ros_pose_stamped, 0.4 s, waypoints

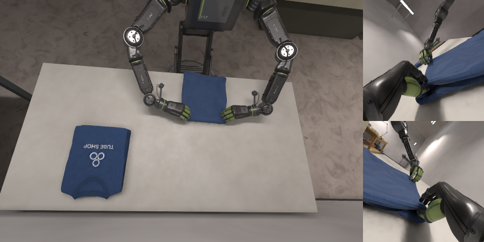R 575 -125 842, 16 60 -79, 21 76 62, 17, tips 15 29 124, 21 61 126, 4 61 126, -13 62 122, -29 66 110. L 571 95 842, 6 -61 -79, -7 79 -62, 1, tips 15 -36 126, 22 -52 126, 3 -53 127, -12 -47 122, -28 -49 110. Base. Camera 910 -241 1740, -31 10 -95, 1 100 10
right_pose: {position: {x: 0.5753, y: -0.1245, z: 0.8417}, orientation: {x: 0.125, y: 0.937, z: 0.324, w: 0.042}}
right_gripper: {position: 0.0170}
right_thumb: {thumb_x: 0.0150, thumb_y: 0.0294, thumb_z: 0.1239}
right_index: {index_x: 0.0212, index_y: 0.0614, index_z: 0.1257}
right_middle: {middle_x: 0.0040, middle_y: 0.0614, middle_z: 0.1260}
right_ring: {ring_x: -0.0129, ring_y: 0.0623, ring_z: 0.1224}
right_little: {little_x: -0.0288, little_y: 0.0656, little_z: 0.1104}
left_pose: {position: {x: 0.5714, y: 0.0954, z: 0.8425}, orientation: {x: -0.044, y: 0.945, z: -0.325, w: 0.017}}
left_gripper: {position: 0.0014}
left_thumb: {thumb_x: 0.0150, thumb_y: -0.0359, thumb_z: 0.1256}
left_index: {index_x: 0.0222, index_y: -0.0521, index_z: 0.1262}
left_middle: {middle_x: 0.0029, middle_y: -0.0526, middle_z: 0.1270}
left_ring: {ring_x: -0.0125, ring_y: -0.0472, ring_z: 0.1221}
left_little: {little_x: -0.0276, little_y: -0.0486, little_z: 0.1095}
base: {forward: 0.0000, left: 0.0000, turn_left: 0.000}

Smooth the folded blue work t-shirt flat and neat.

right_pose: {position: {x: 0.5743, y: -0.1255, z: 0.8410}, orientation: {x: 0.125, y: 0.937, z: 0.324, w: 0.043}}
right_gripper: {position: 0.0258}
right_thumb: {thumb_x: 0.0146, thumb_y: 0.0264, thumb_z: 0.1248}
right_index: {index_x: 0.0210, index_y: 0.0673, index_z: 0.1254}
right_middle: {middle_x: 0.0039, middle_y: 0.0669, middle_z: 0.1255}
right_ring: {ring_x: -0.0129, ring_y: 0.0683, ring_z: 0.1214}
right_little: {little_x: -0.0278, little_y: 0.0696, little_z: 0.1094}
left_pose: {position: {x: 0.5714, y: 0.0955, z: 0.8423}, orientation: {x: -0.044, y: 0.945, z: -0.325, w: 0.017}}
left_gripper: {position: 0.0000}
left_thumb: {thumb_x: 0.0159, thumb_y: -0.0537, thumb_z: 0.1199}
left_index: {index_x: 0.0205, index_y: -0.0413, index_z: 0.1219}
left_middle: {middle_x: 0.0038, middle_y: -0.0461, middle_z: 0.1240}
left_ring: {ring_x: -0.0124, ring_y: -0.0470, ring_z: 0.1220}
left_little: {little_x: -0.0275, little_y: -0.0485, little_z: 0.1095}
